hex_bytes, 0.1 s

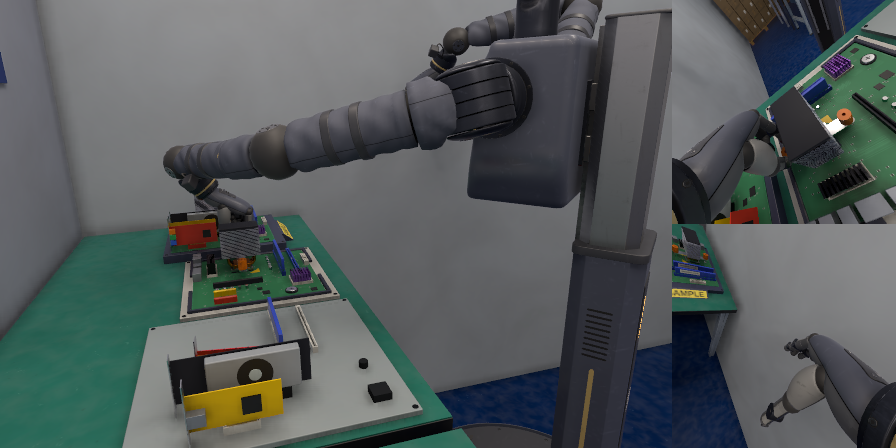R 239 95 1416, 0 100 0, -80 0 60, 96, tips 15 -12 123, 21 106 124, 4 106 125, -13 107 122, -28 104 102. L -237 346 1023, 0 100 1, -97 0 -26, 2, tips 8 -34 125, 23 -58 127, 7 -45 69, -10 -41 62, -22 -41 56. Base. Camera 388, -1 29 96, 100 3 0

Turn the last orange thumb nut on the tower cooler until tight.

800800800800800800000800800800800800800800800800800800800800800800800800800800800800FE9800800800800800800800800800800800800800800800800800800
